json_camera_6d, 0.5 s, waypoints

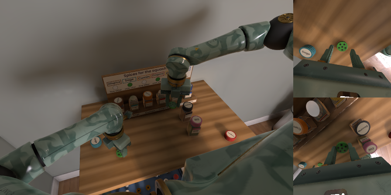R 114 27 648, 2 73 69, 99 6 -9, 36. L -111 210 609, 1 72 70, 72 48 -50, 53. Base. Camera 609, -2 -72 -69
{"right": {"position": [0.114, 0.027, 0.648], "rotation": [0.109, -0.686, 0.719, 0.994, 0.058, -0.095], "gripper": 0.036}, "left": {"position": [-0.111, 0.210, 0.609], "rotation": [0.690, -0.510, 0.514, 0.724, 0.476, -0.499], "gripper": 0.053}, "base": [0.000, 0.000, 0.000]}

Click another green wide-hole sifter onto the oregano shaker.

{"right": {"position": [0.079, -0.043, 0.725], "rotation": [-0.238, -0.672, 0.701, 0.971, -0.184, 0.153], "gripper": 0.025}, "left": {"position": [-0.111, 0.210, 0.609], "rotation": [0.690, -0.510, 0.514, 0.724, 0.476, -0.500], "gripper": 0.053}, "base": [0.000, 0.000, 0.000]}
